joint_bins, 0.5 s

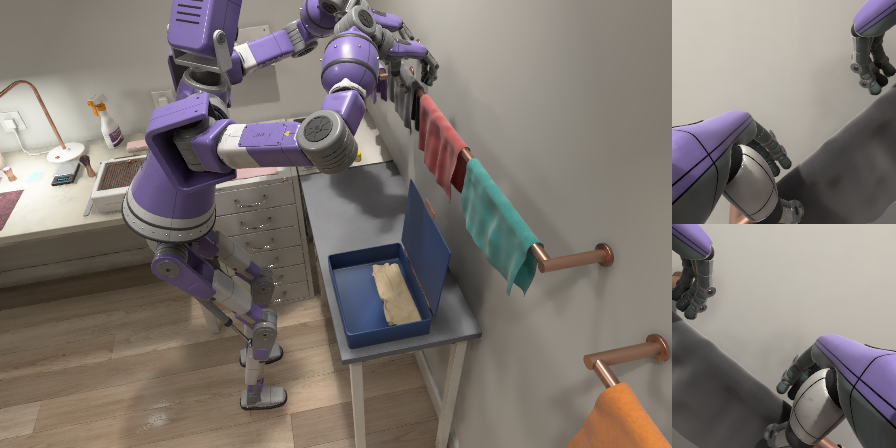R joints 123 37 -70 105 61 -85 56, 567 -78 1247, 27 4 -96, 95 16 28, 36, tips 15 21 125, 21 72 126, 4 73 125, -13 73 121. L joints 111 34 -53 107 53 -95 49, 564 91 1246, 27 -5 -96, -95 15 -27, 36, tips 15 -21 124, 21 -72 126, 4 -73 125, -13 -73 122. Torso joints 460. Base. Camera 232 -1137 1757, 8 75 -65, 99 -16 -6

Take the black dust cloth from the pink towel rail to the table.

128 128 128 128 128 128 128 15 128 134 128 128 119 128 128 121 129 128 121 128 128 128 128 128 128 128 128 56 128 125 128 128 135 128 128 134 128 128 134 128 128 128 128 128
